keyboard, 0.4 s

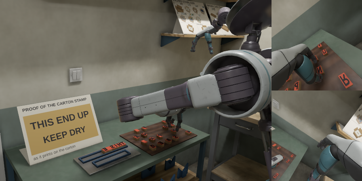R 443 132 1559, 0 100 0, -66 0 75, 119, tips 21 -14 152, 30 130 154, 6 130 155. L 275 627 1431, 0 100 0, 59 0 -80, 30, tips 22 -23 153, 22 -93 155, 8 -55 93. Base. Camera 1500, 1 26 96, 100 -4 0

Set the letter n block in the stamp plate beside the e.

L> d3 f13 s1 q1 x8 thumb 0 -5 0 index 0 6 0
